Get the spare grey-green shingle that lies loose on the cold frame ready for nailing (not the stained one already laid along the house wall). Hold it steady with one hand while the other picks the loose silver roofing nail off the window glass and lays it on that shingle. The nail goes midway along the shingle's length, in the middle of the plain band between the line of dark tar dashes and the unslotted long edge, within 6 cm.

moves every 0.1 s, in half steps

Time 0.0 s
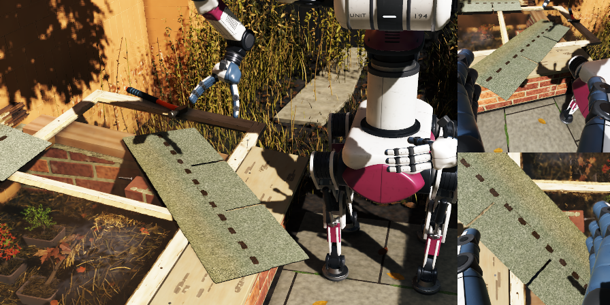C527 R477689701459577452409468527126t500425645i523574647m500574647r477574647e475585682 L603690604419519556558504582126t500576645i523426647m500426647r477426647e680607583

hold
Ri500502499r500502499
Ri500510496r500510496
Ri500517491r500517491
Ri500515492r500515492
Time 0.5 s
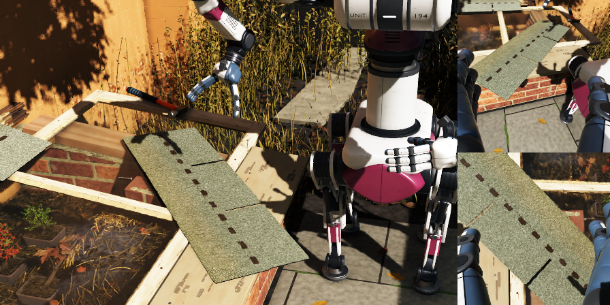C527 R477689701458577452409468527126t500425645i523586641m500574647r477586641e475585682 L603690604419519556558504582126t500576645i523426647m500426647r477426647e680607583

Ri500516490r500516490
Ri500515489r500515489
R500500500i500510492r500510492
hold
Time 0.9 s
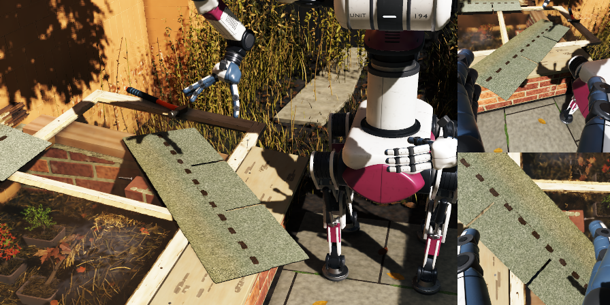C527 R477689701459577452409468527126t500424645i523601631m500574647r477601631e475585682 L603690604419519556558504582126t500576645i523426647m500426647r477426647e680607583

hold
R500504500 L500506500e511512499
R501520502502500499500i500502498r500502498e496530484 L501524502502500499500e530538496
R501538502504500499500e489560472 L503546505504500499500e546566490
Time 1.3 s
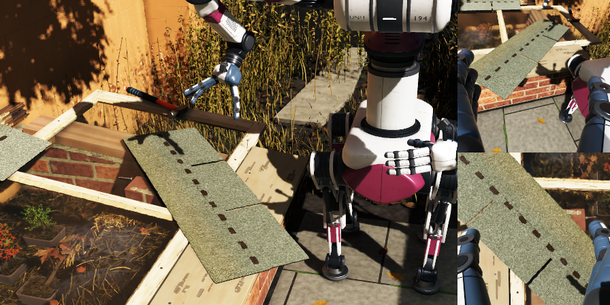C527 R477692701459578453409468527126t500424645i523601631m500574647r477601631e474588681 L603693604419518556558503582126t500576645i523426647m500426647r477426647e683610583

R499550502e485580469 L501556502e549580486
R500552500i500503497r500503497e484584475 L500554500e545576487
R500544500e484576481 L499540498e540562490
R501534498496500501500e487570480 L499528496498500499500e538550490
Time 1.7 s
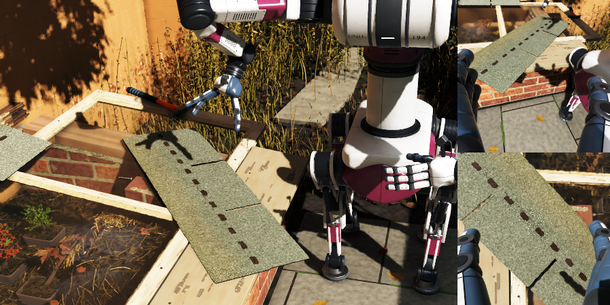C527 R477702701459578454409468527126t500424645i523601631m500574647r477601631e471604675 L603704605419518556558503582126t500576645i523426647m500426647r477426647e692626580

R499520496e492558477 L500512494496500501500e539536494
R499506496496500501500e496532484 L499498496e527518499
hold
hold
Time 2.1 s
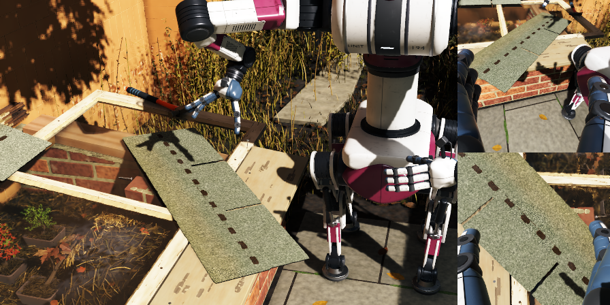C527 R477703701459577452409468527126t500424645i523601631m500574647r477601631e470612672 L603704604419519556558505582126t500576645i523426647m500426647r477426647e698630579

hold
hold
hold
hold
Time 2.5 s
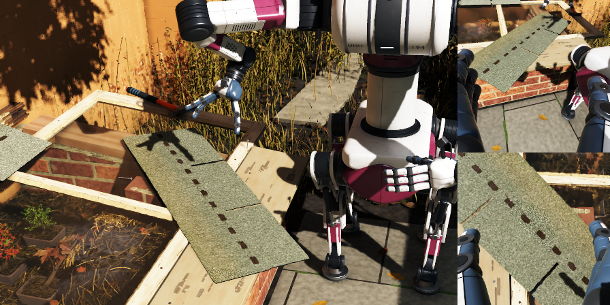C527 R477703701459577452409468527126t500424645i523601631m500574647r477601631e470612672 L603704604419519556558504582126t500576645i523426647m500426647r477426647e697630579

hold
hold
hold
hold
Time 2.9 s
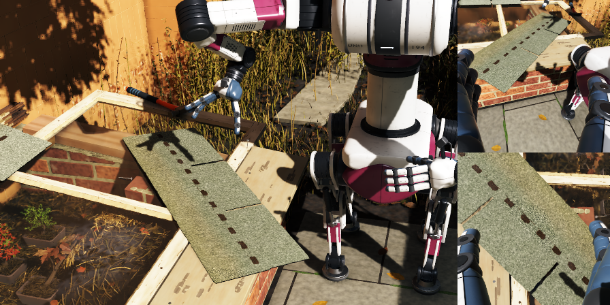C527 R477703701459577452409468527126t500424645i523601631m500574647r477601631e470612672 L603704604419519556558504582126t500576645i523426647m500426647r477426647e697630579

hold
hold
hold
hold
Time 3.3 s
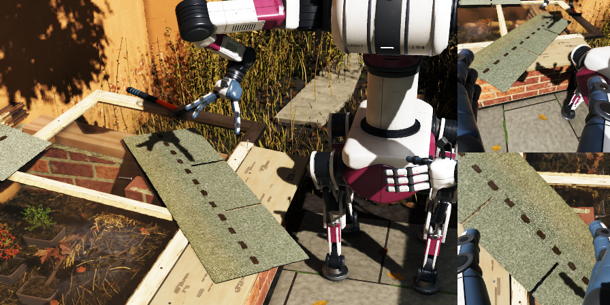C527 R477703701459577452409468527126t500424645i523601631m500574647r477601631e470612672 L603704604419519556558504582126t500576645i523426647m500426647r477426647e697630579

hold
hold
hold
hold
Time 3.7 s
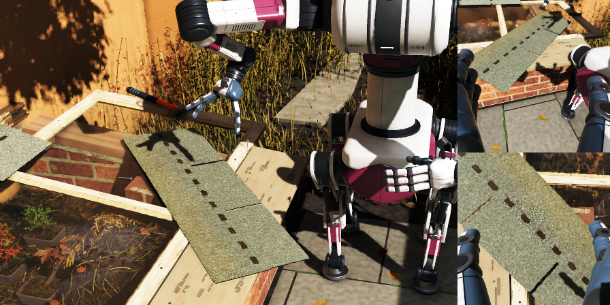C527 R477703701459577452409468527126t500424645i523601631m500574647r477601631e470612672 L603704604419519556558504582126t500576645i523426647m500426647r477426647e697630579

hold
hold
hold
hold
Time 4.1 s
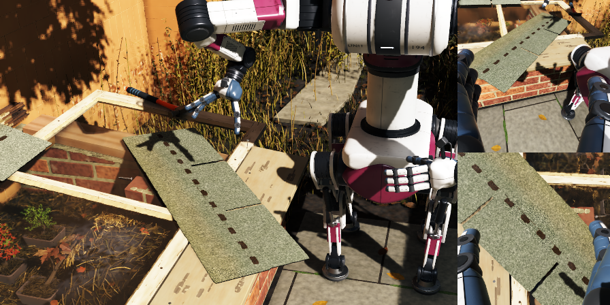C527 R477703701459577452409468527126t500424645i523601631m500574647r477601631e470612672 L603704604419519556558504582126t500576645i523426647m500426647r477426647e697630579

hold
hold
hold
hold
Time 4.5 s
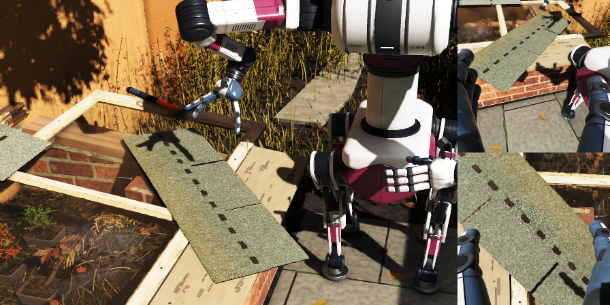C527 R477703701459577452409468527126t500424645i523601631m500574647r477601631e470612672 L603704604419519556558504582126t500576645i523426647m500426647r477426647e697630579

hold
hold
hold
hold
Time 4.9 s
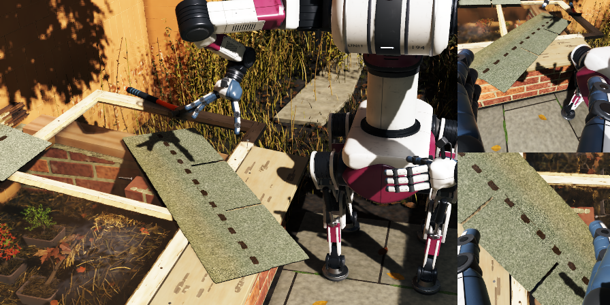C527 R477703701459577452409468527126t500424645i523601631m500574647r477601631e470612672 L603704604419519556558504582126t500576645i523426647m500426647r477426647e697630579

hold
hold
hold
hold
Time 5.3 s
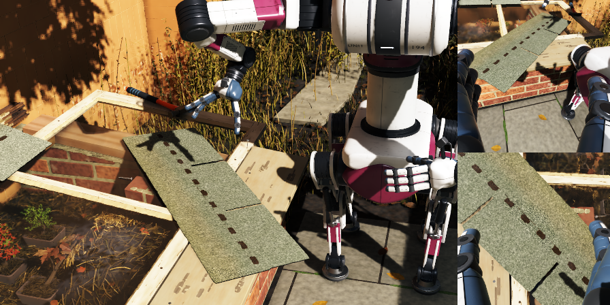C527 R477703701459577452409468527126t500424645i523601631m500574647r477601631e470612672 L603704604419519556558504582126t500576645i523426647m500426647r477426647e697630579

hold
hold
hold
hold
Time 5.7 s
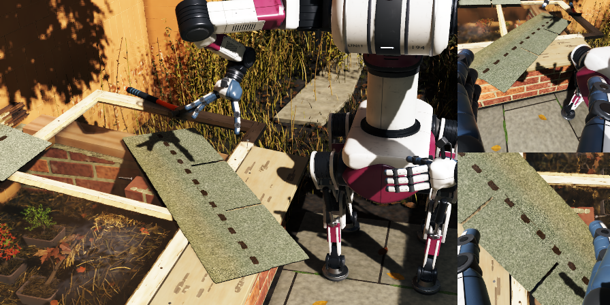C527 R477703701459577452409468527126t500424645i523601631m500574647r477601631e470612672 L603704604419519556558504582126t500576645i523426647m500426647r477426647e697630579

hold
hold
hold
hold
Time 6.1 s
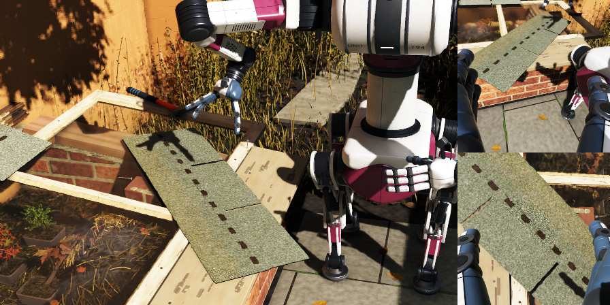C527 R477703701459577452409468527126t500424645i523601631m500574647r477601631e470612672 L603704604419519556558504582126t500576645i523426647m500426647r477426647e697630579

hold
hold
hold
hold
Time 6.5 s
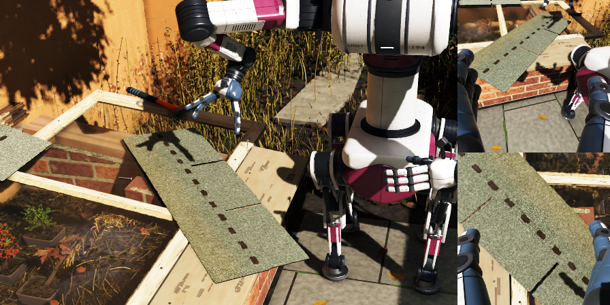C527 R477703701459577452409468527126t500424645i523601631m500574647r477601631e470612672 L603704604419519556558504582126t500576645i523426647m500426647r477426647e697630579

hold
hold
hold
hold
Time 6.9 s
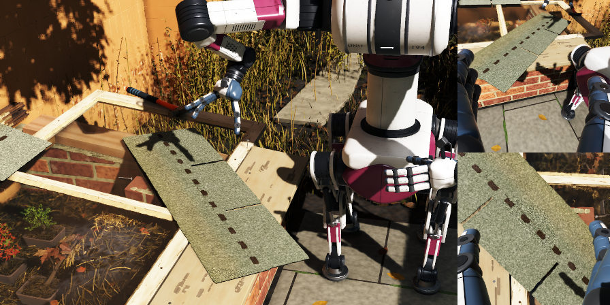C527 R477703701459577452409468527126t500424645i523601630m500574647r477601630e470612672 L603704604419519556558504582126t500576645i523426647m500426647r477426647e697630579

hold
hold
hold
hold
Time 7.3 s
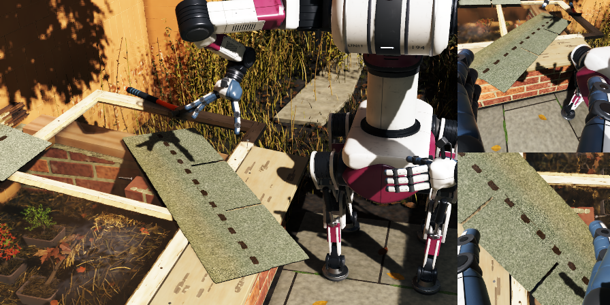C527 R477703701459577452409468527126t500424645i523601630m500574647r477601630e470612672 L603704604419519556558504582126t500576645i523426647m500426647r477426647e697630579

hold
hold
hold
hold
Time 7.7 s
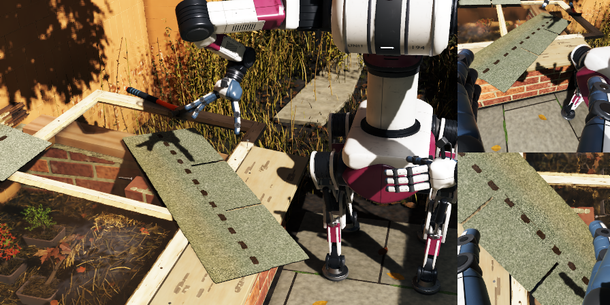C527 R477703701459577452409468527126t500424645i523601630m500574647r477601630e470612672 L603704604419519556558504582126t500576645i523426647m500426647r477426647e697630579

hold
hold
hold
hold
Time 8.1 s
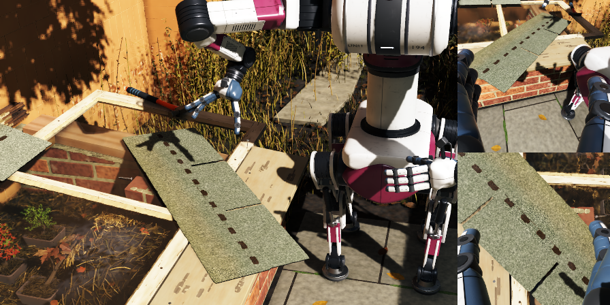C527 R477703701459577452409468527126t500424645i523601630m500574647r477601630e470612672 L603704604419519556558504582126t500576645i523426647m500426647r477426647e697630579

hold
hold
hold
hold
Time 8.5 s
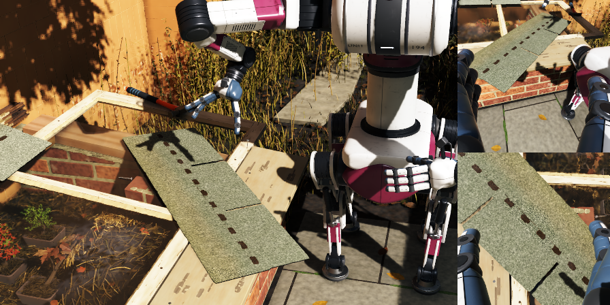C527 R477703701459577452409468527126t500424645i523602630m500574647r477602630e470612672 L603704604419519556558504582126t500576645i523426647m500426647r477426647e697630579

hold
hold
hold
hold
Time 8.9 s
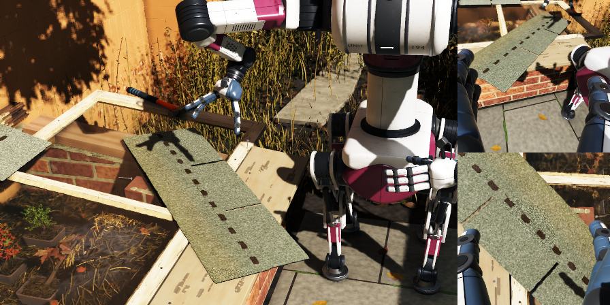C527 R477703701459577452409468527126t500424645i523602630m500574647r477602630e470612672 L603704604419519556558504582126t500576645i523426647m500426647r477426647e697630579

hold
hold
hold
hold
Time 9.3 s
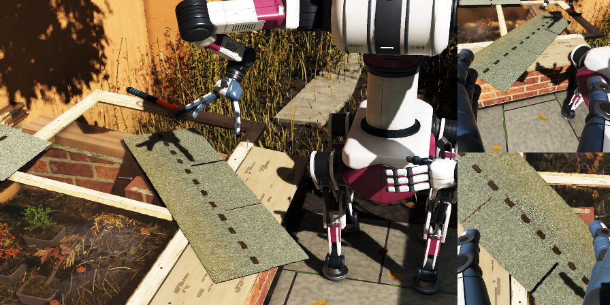C527 R477703701459577452409468527126t500424645i523602630m500574647r477602630e470612672 L603704604419519556558504582126t500576645i523426647m500426647r477426647e697630579

hold
hold
hold
hold
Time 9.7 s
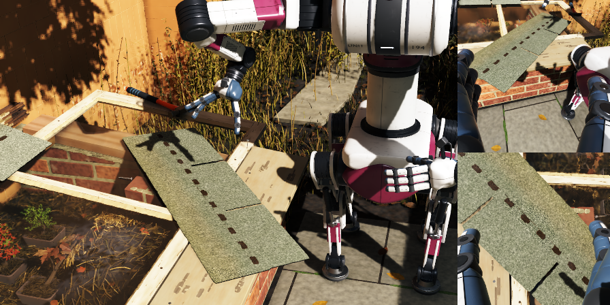C527 R477703701459577452409468527126t500424645i523602630m500574647r477602630e470612672 L603704604419519556558504582126t500576645i523426647m500426647r477426647e697630579

hold
hold
hold
hold
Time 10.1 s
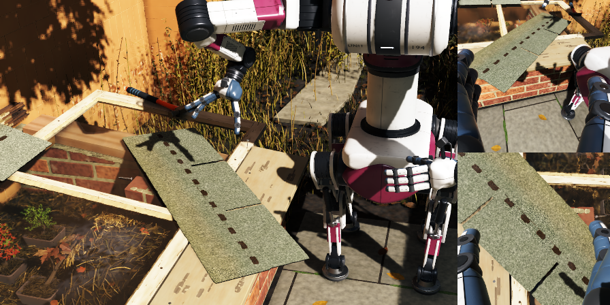C527 R477703701459577452409468527126t500424645i523602630m500574647r477602630e470612672 L603704604419519556558504582126t500576645i523426647m500426647r477426647e697630579

hold
hold
hold
hold
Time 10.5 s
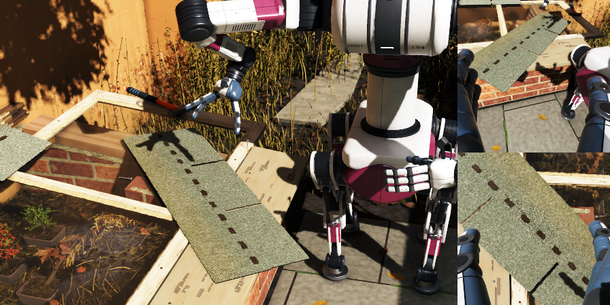C527 R477703701459577452409468527126t500424645i523602630m500574647r477602630e470612672 L603704604419519556558504582126t500576645i523426647m500426647r477426647e697630579

hold
hold
hold
hold
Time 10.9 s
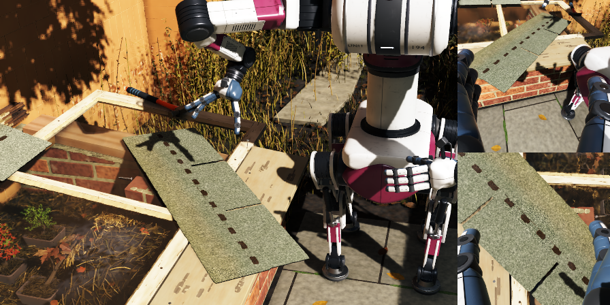C527 R477703701459577452409468527126t500424645i523602630m500574647r477602630e470612672 L603704604419519556558504582126t500576645i523426647m500426647r477426647e697630579

hold
hold
hold
hold
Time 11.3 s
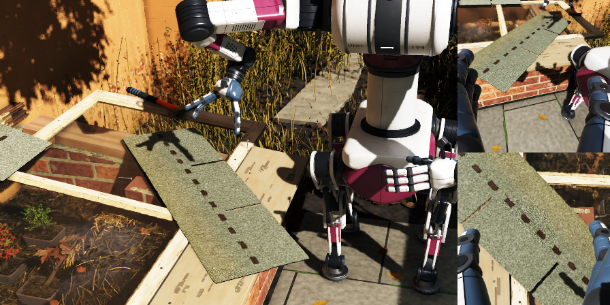C527 R477703701459577452409468527126t500424645i523602630m500574647r477602630e470612672 L603704604419519556558504582126t500576645i523426647m500426647r477426647e697630579

hold
hold
hold
hold
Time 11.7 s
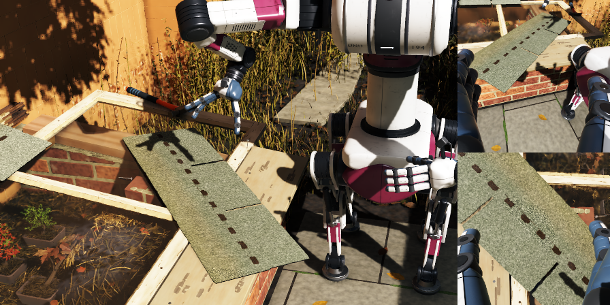C527 R477703701459577452409468527126t500424645i523602630m500574647r477602630e470612672 L603704604419519556558504582126t500576645i523426647m500426647r477426647e697630579

hold
hold
hold
hold
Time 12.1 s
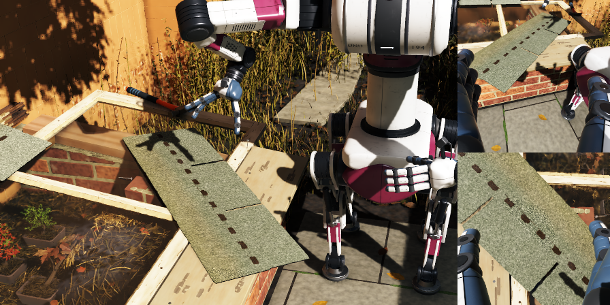C527 R477703701459577452409468527126t500424645i523602630m500574647r477602630e470612672 L603704604419519556558504582126t500576645i523426647m500426647r477426647e697630579

hold
hold
hold
hold
